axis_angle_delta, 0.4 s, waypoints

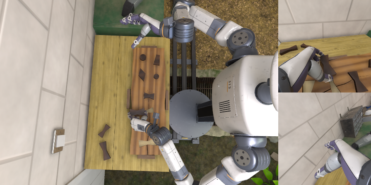R 537 -251 1280, 82 36 -45, 40 -92 0, 96, tips 15 -12 123, 21 106 124, 4 106 125, -13 107 122, -28 104 102. L 496 52 937, 6 -58 -81, -99 -10 0, 53, tips 15 -1 125, 15 -93 126, 6 -45 63, -10 -42 56, -22 -42 51. Base. Camera 490 116 1974, 0 -17 -98, -100 -2 1

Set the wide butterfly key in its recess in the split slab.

right rotation: -0.38 0.27 -0.89 0.1
left position: -6.0 6.7 -0.2; rotation: -0.03 0.02 -1.00 12.1; gripper: 3.8; thumb: 0.2 -4.2 -0.5; index: 0.3 4.2 -0.5; middle: 0.0 0.0 0.0; ring: 0.0 0.1 0.1; little: 0.0 0.0 0.0
base: 0.0 -0.1 0.0
